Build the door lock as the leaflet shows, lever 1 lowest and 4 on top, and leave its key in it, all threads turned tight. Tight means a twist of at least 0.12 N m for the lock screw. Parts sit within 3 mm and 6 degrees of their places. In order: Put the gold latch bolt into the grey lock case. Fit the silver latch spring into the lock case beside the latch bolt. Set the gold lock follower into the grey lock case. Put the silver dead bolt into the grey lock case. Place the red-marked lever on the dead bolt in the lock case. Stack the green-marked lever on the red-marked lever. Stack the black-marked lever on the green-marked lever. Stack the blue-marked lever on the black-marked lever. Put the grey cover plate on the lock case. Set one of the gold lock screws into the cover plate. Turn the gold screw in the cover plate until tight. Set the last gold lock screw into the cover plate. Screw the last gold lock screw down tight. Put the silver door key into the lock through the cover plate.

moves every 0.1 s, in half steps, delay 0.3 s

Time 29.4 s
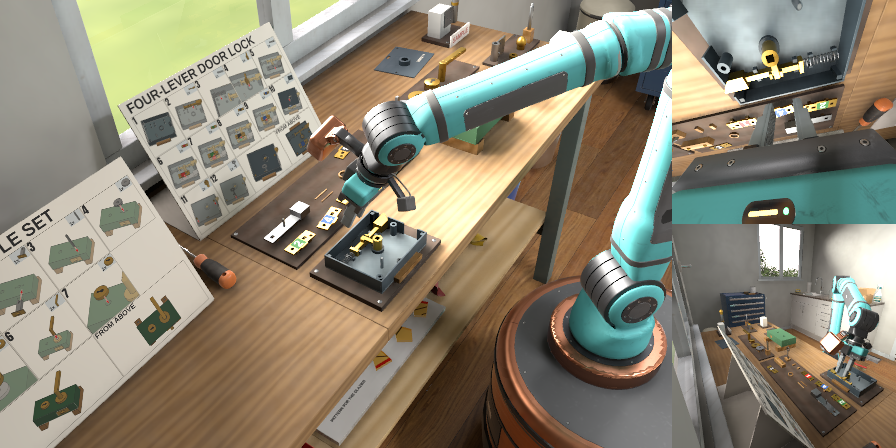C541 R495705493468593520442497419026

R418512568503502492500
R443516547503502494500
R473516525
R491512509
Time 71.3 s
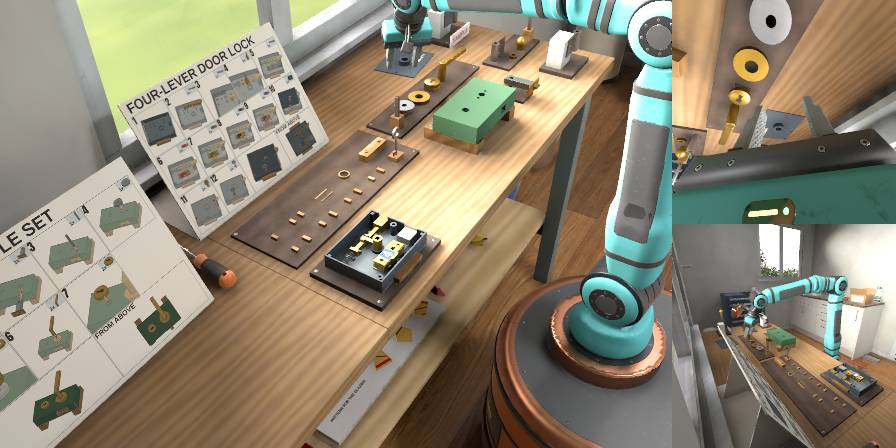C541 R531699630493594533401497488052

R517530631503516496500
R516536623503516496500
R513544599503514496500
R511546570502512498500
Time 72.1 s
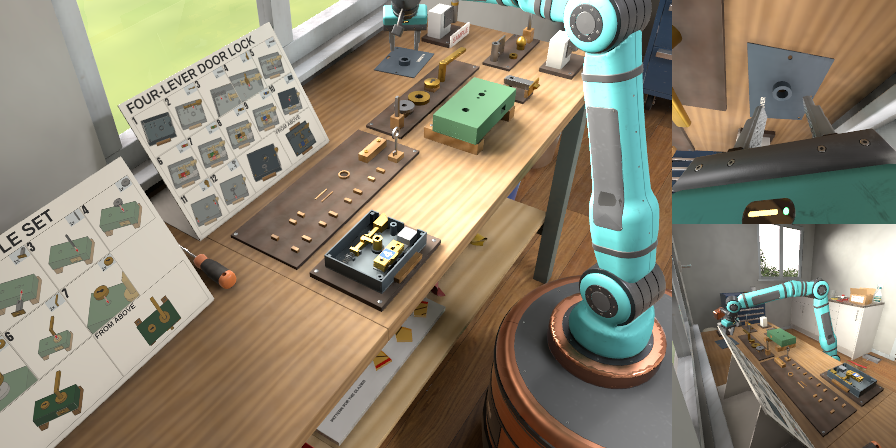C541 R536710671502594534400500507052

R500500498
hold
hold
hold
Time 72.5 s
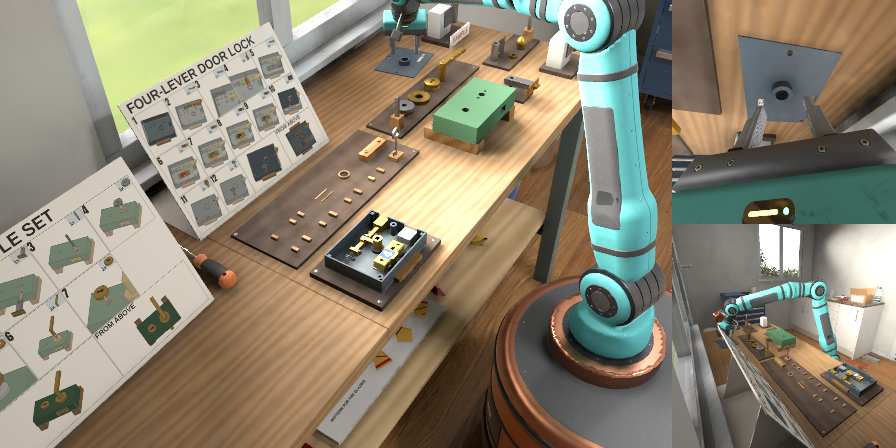C541 R537713674503594534400500509052

hold
hold
R501496496
R499496496
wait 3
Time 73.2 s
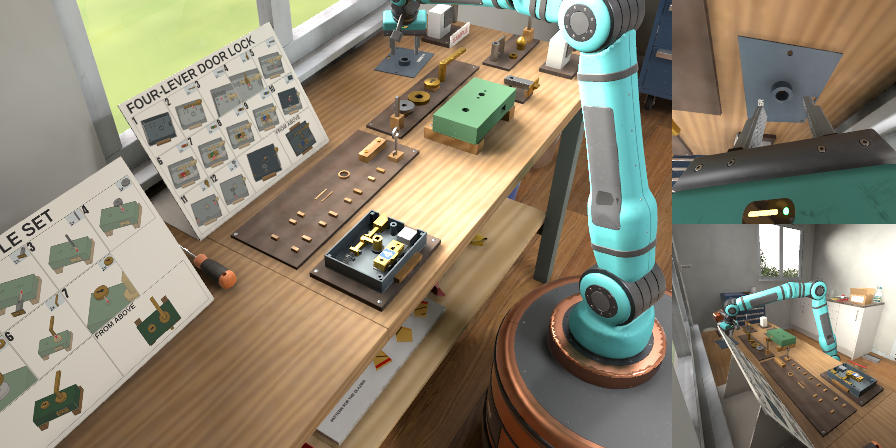C541 R537713674503594534400500509052

R502510498
R502520498
R502530498
R500528500
R500524498
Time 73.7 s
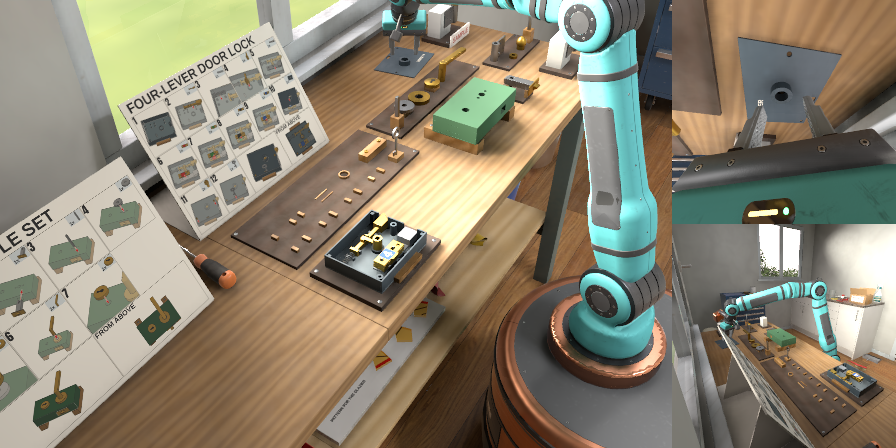C541 R536714673503594534400500509052

R500518498
hold
hold
hold
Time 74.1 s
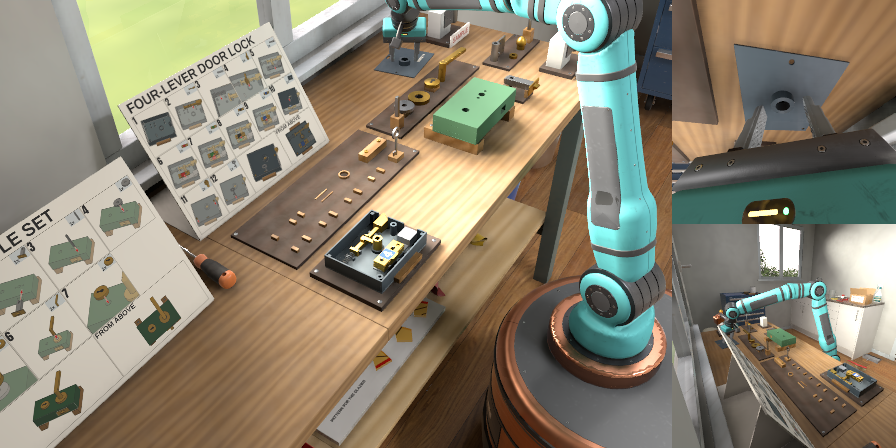C541 R536719674504594534400500509052

R500498498500500502460
R500498498500500502460
R500498498500500500460
R500498498500500500471
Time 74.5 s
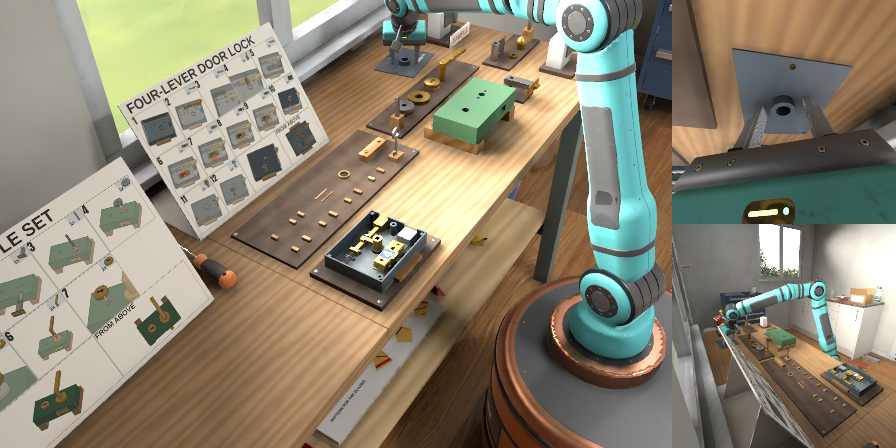C541 R536720673504594534400500509052

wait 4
R501478496500496500500
R499458490500490500500
R495428463498476498500
R491412432498464498500
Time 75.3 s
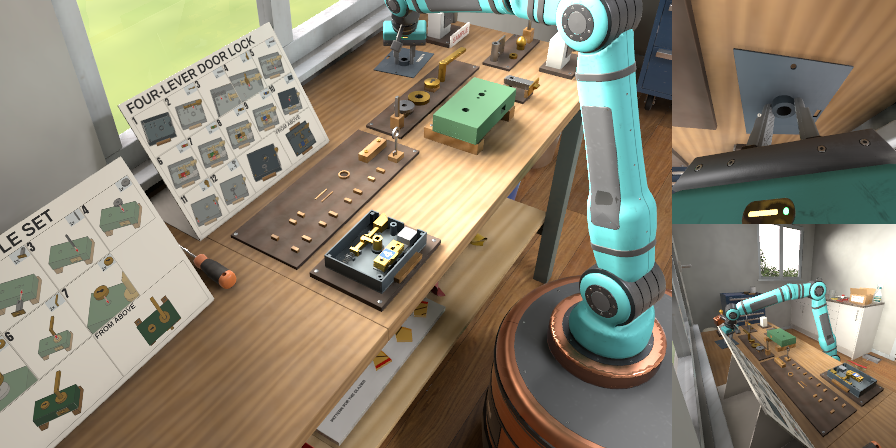C541 R536720673503594534400500509030

R485410401498456498500
R481420385500454498500
R478436372500452498500
R477446366500452498500
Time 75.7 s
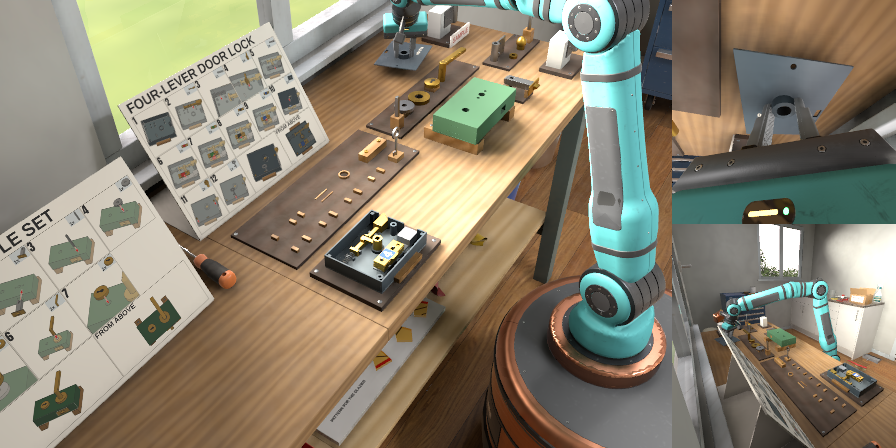C541 R536712669500594533400501498030

R478456362500448498500
R478460360502446498500
R478466360502442498500
R478470358504440497500
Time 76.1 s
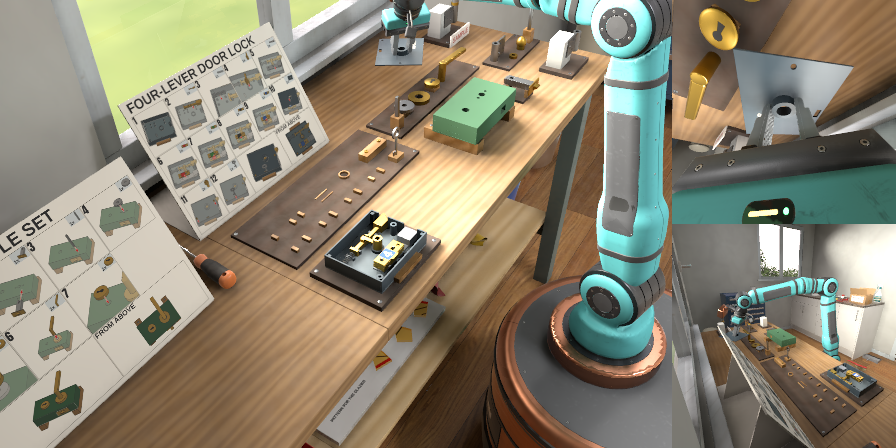C541 R532701649492594532405502470030

R478472358504438497500
R478474356505436495500
R478478356505434495500
R478482356505432493500
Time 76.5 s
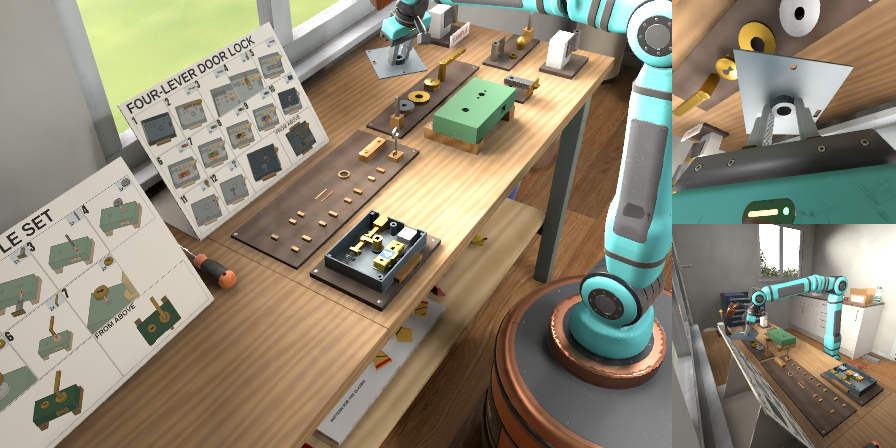C541 R528695625484594529419505441030

R478482356505430493500
R481484354505428493500
R481486354503426492500
R481490354503426490500
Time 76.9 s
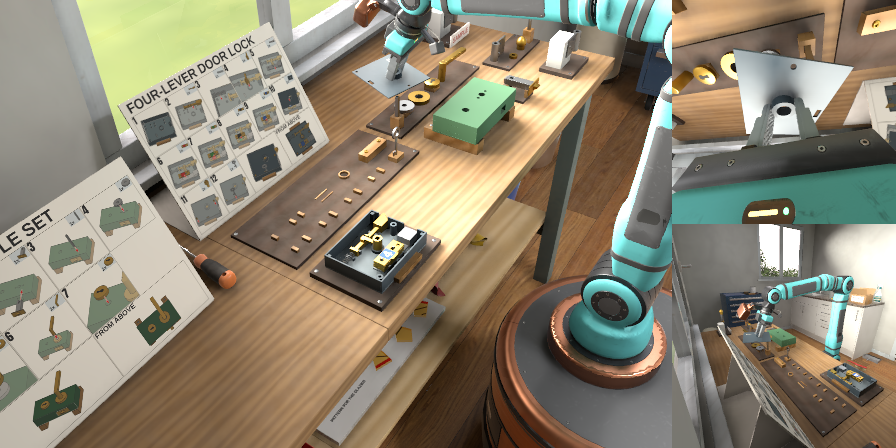C541 R524692601477594525448510415030

R481490354501428490500
R481492354501428490500
R483494353499430490500
R483496353499430492500
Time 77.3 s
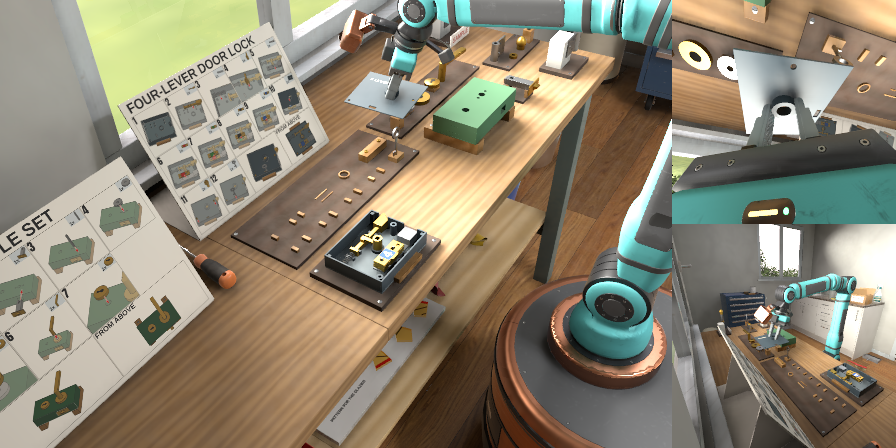C541 R521690577473595517488515402030

R483500353497432492500
R483502355495432493500
R483504355493436493500
R483506355493438493500
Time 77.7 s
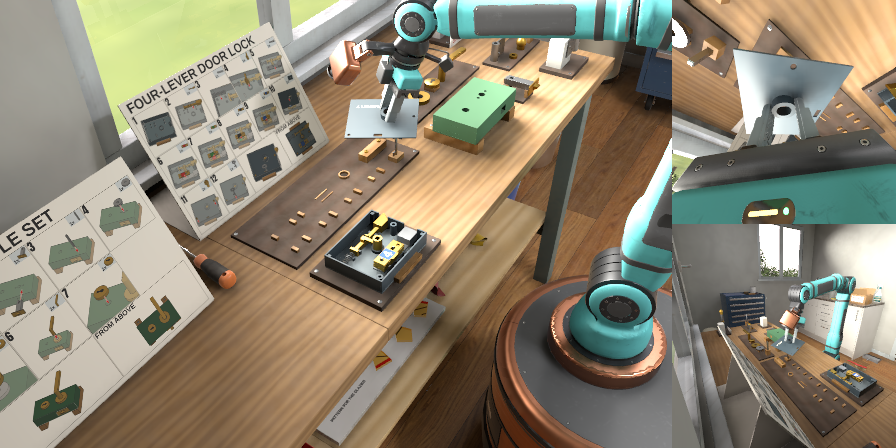C541 R517690552474596507530515406030

R483508353493442495500
R483512353491444495500
R485516355490446497500
R484522357490448497500
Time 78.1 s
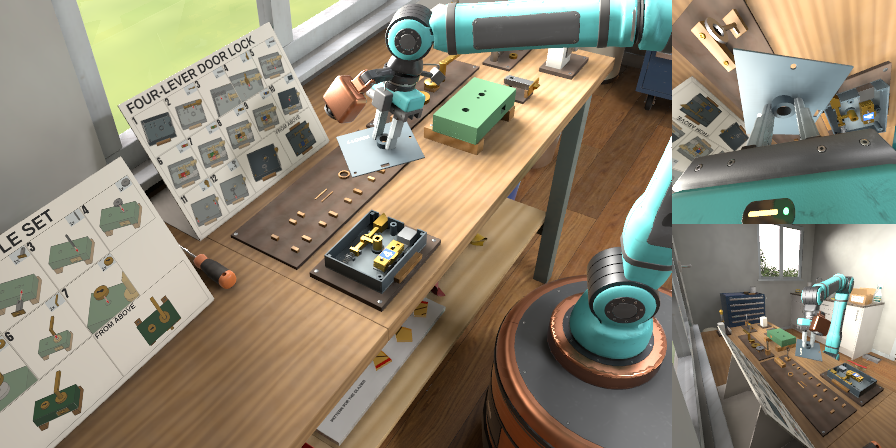C541 R514691528478598496564511424030

R484532361490450499500
R485542367488452500500
R490550394488456500500
R494552425490464501500
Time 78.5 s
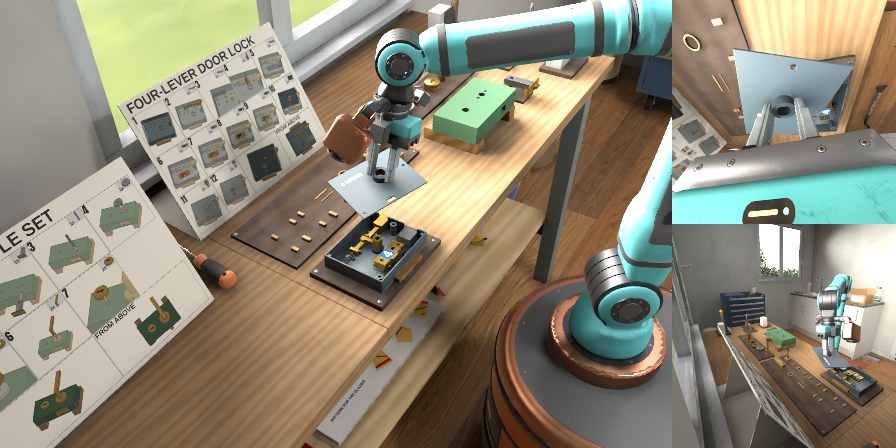C541 R511694504484598485585506448030

R497544459492476501500
R500530482
R503512496
R502502500
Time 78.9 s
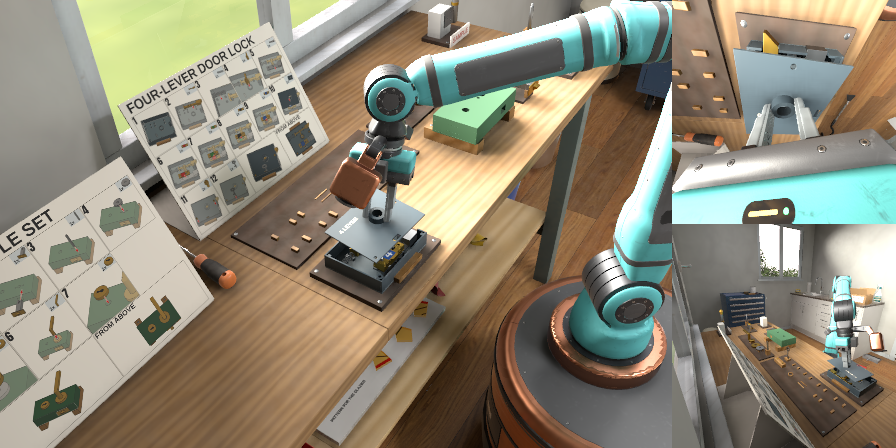C541 R509702484489597476596504472030

hold
hold
hold
hold
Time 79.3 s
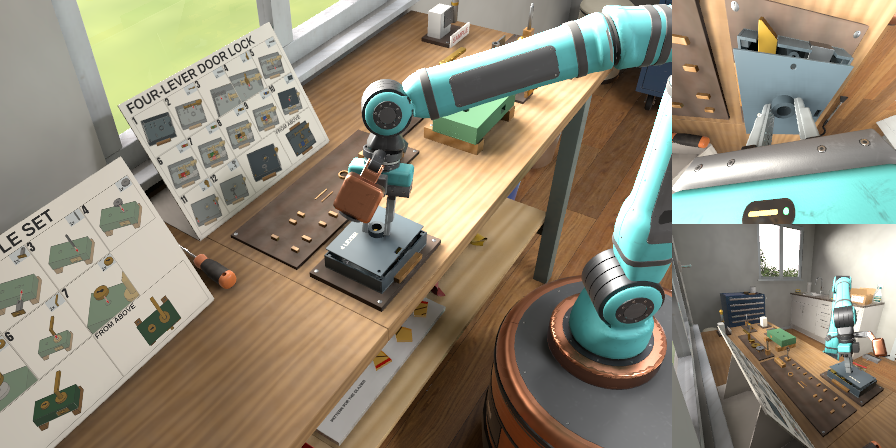C541 R508707482490596474597504477030

hold
hold
R504496503
hold
hold
R504494501
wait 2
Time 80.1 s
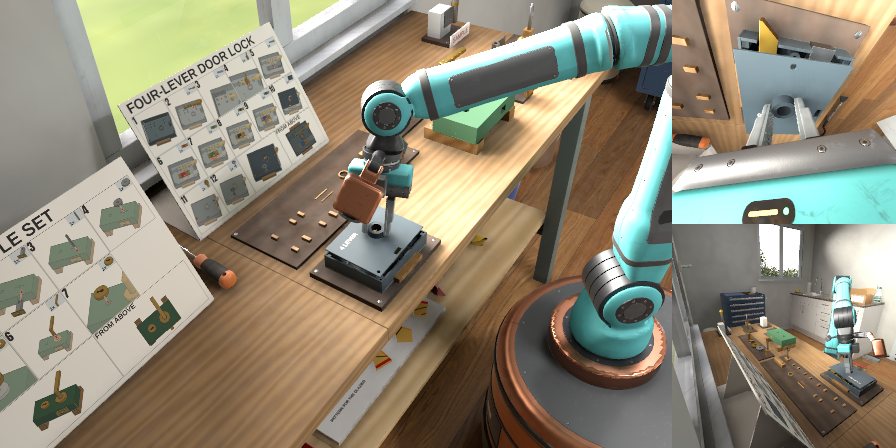C541 R508707483490596474597504477030

R504500501
R504504501
R504506499
R504504499
R504502497498500500500
R505500495496500499500
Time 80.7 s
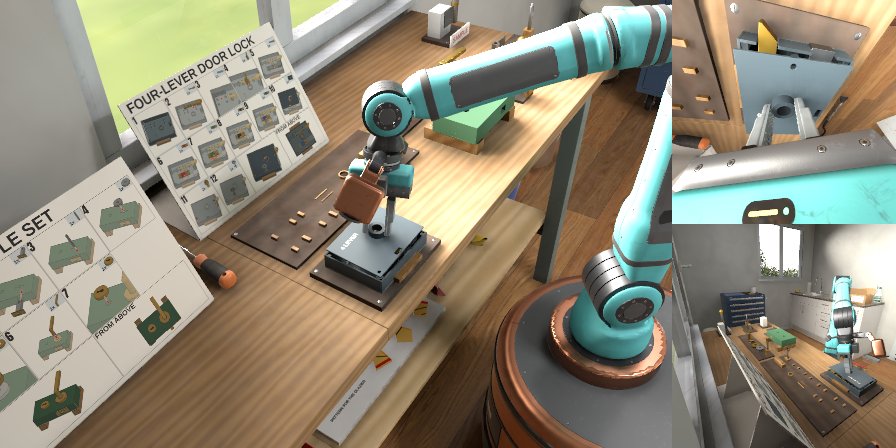C541 R508708483490596474597504477030

R503500494494500499500
R503500496494500499500
R502502500492500499500
R502502500492500499500
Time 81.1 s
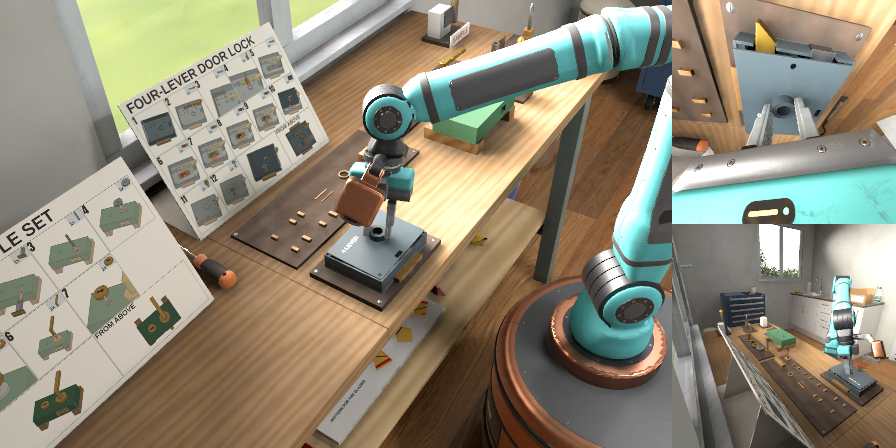C541 R509709482490596473597503477030

R502502502492500499500
R504500503494500499500
hold
hold
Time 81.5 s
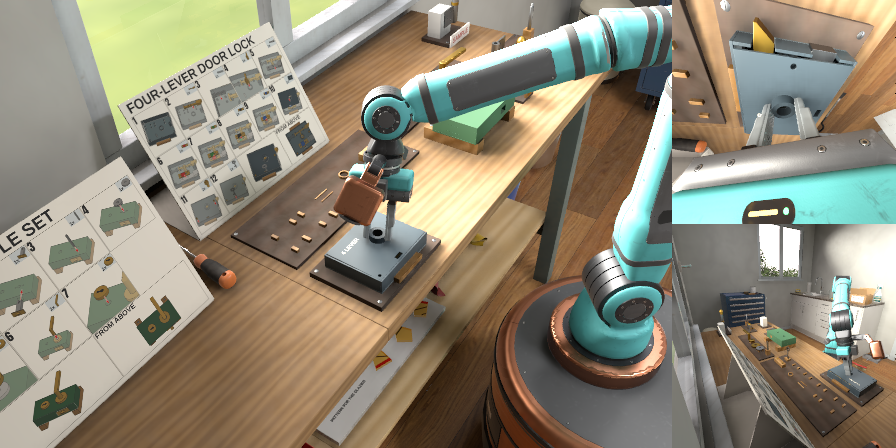C541 R509710482491595469597501477030

hold
R502498500500500500513
hold
hold
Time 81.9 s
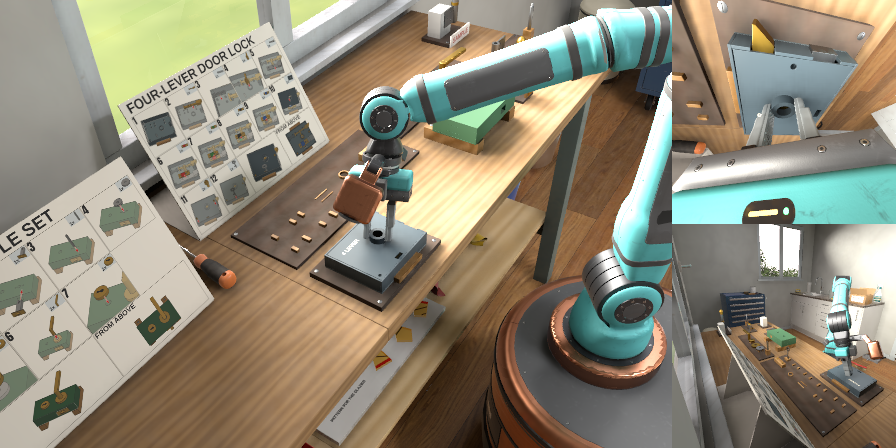C541 R509710482492594467597500477030

hold
R502496500
R502484500
R501472504500500502500
R501466522503496508500
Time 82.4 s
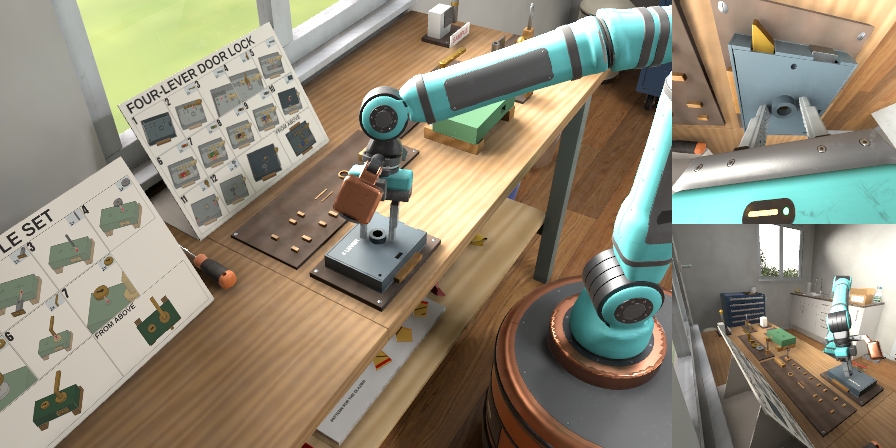C541 R509710482492594467597500477042

R498470548508492517500
R495478582514488528500
R492484608520484533480
R492488622524482535500
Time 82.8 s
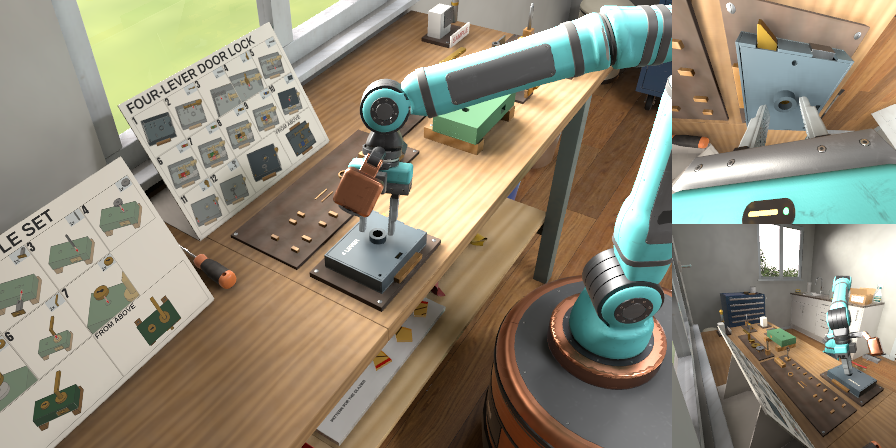C541 R509707484490594467597502478043

R490492626526478534500
R491494628529476528500
R495498630532472520500
R497500633531470506500
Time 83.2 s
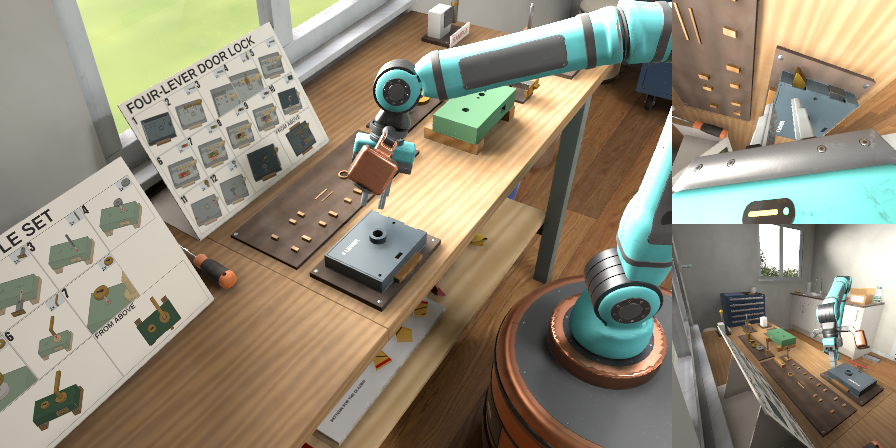C541 R507704501476594476597522488023

R501502633531468494500
R501504629527468479500
R504506626524468473500
R506506626519470466500
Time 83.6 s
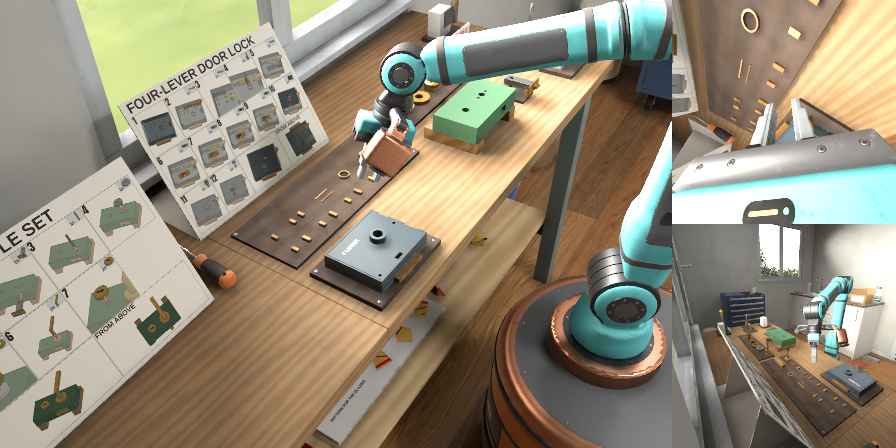C541 R506704523469594487594532509023

R505510628517472466500
R505516616514476470500
R506520594511482475500
R507520557506488483500
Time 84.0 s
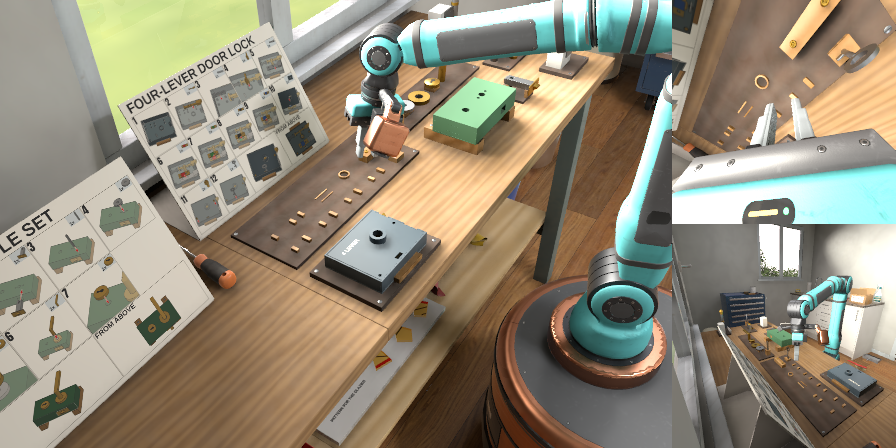C541 R506705548488599495594513532023

R505516527
R503512508503498496500
hold
hold
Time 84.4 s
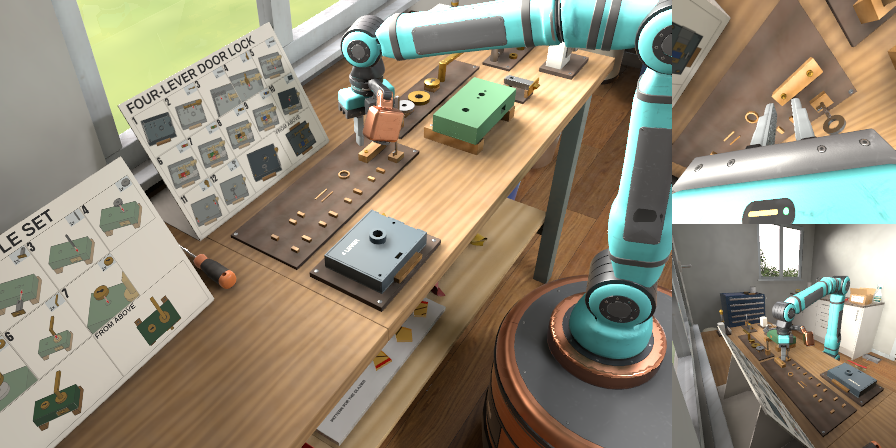C541 R507709560499600499592501540023

hold
R500512498
R500524498
R500530500
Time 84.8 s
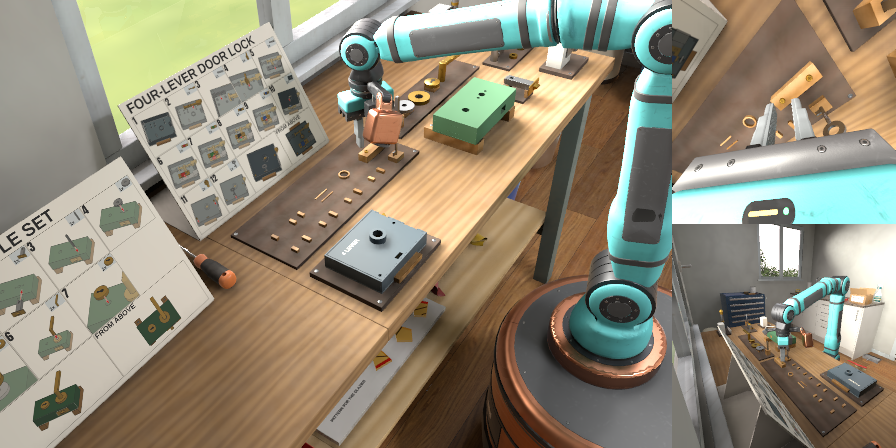C541 R507710560500600500591500540023

R500524500
R502514500
hold
hold
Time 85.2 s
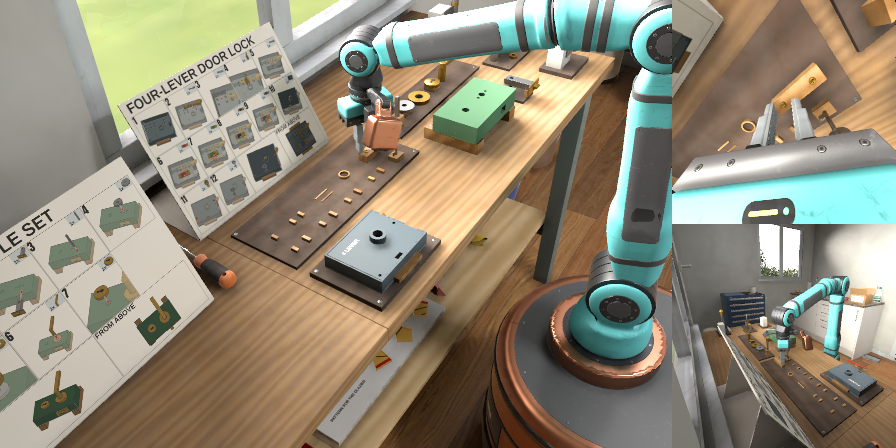C541 R506714560500600500592500540023

R502498500500500500478
hold
hold
hold
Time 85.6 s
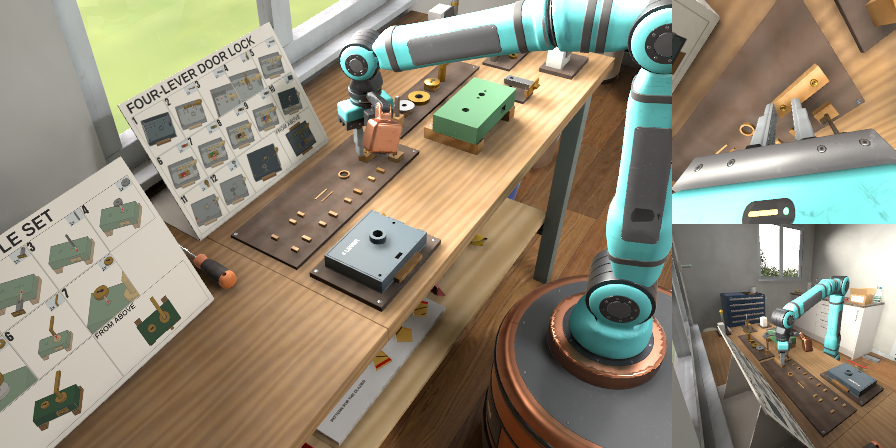C541 R506716560500600500592500540022

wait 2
R502482498
R503466496
R502452484499492504500
R503448464501486508500
R501452432500476512500
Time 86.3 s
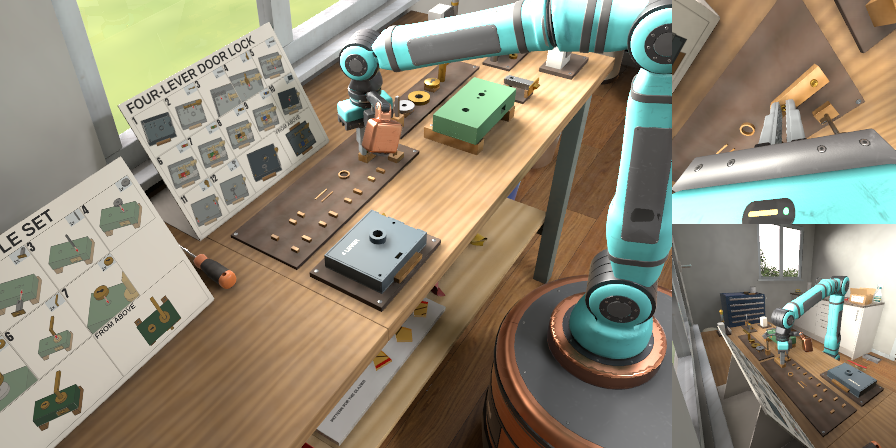C541 R506715560500600500592500540008

R501458401502470514500
R502468379502464512500
R503474371503460510500
R505482372501458504500
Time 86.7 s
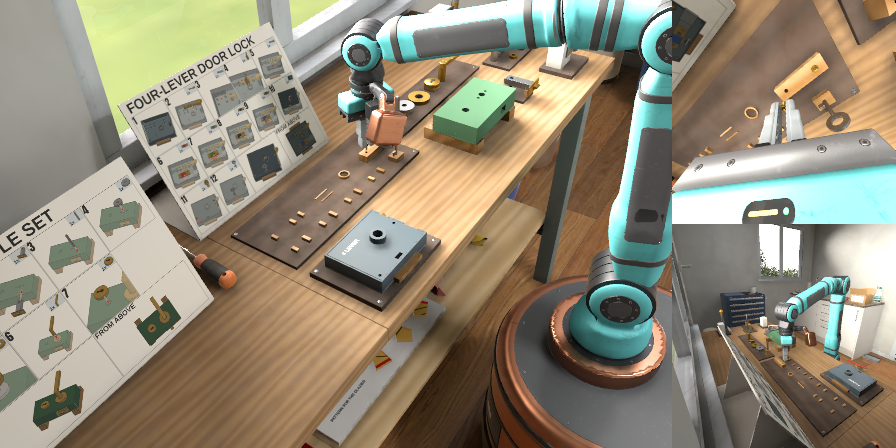C541 R506707555497600500589503546008

R506486376502456498500
R507488382501456494500
R509490386501456490500
R508492390501456490500
